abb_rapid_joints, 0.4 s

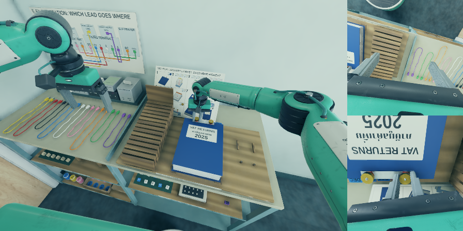R joints 86 8 -106 59 -85 73 -135, 714 -26 96, 0 1 -100, -9 100 1, 23. L joints 115 69 -94 125 109 -101 57, 435 324 379, 0 0 -100, 0 100 0, 110. Torso joints 704. Base. Camera 136 15 678, 70 11 -70, 16 -99 0
T_ROB_R: MoveAbsJ [85.7,8.5,-105.9,59.0,-85.0,73.1,-135.0], vmax, fine, tool0;
T_ROB_R: g_MoveTo 23.2;
T_ROB_L: MoveAbsJ [115.3,69.0,-93.8,124.5,108.8,-101.0,57.1], vmax, fine, tool0;
T_ROB_L: g_MoveTo 110.0;
Set_torso [704.2];
Set_base [0.0,0.0,0.0];

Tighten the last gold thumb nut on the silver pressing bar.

T_ROB_R: MoveAbsJ [86.0,8.3,-106.5,58.8,-84.7,73.0,-84.1], vmax, fine, tool0;
T_ROB_R: g_MoveTo 0.2;
Set_base [0.1,-0.1,0.0];
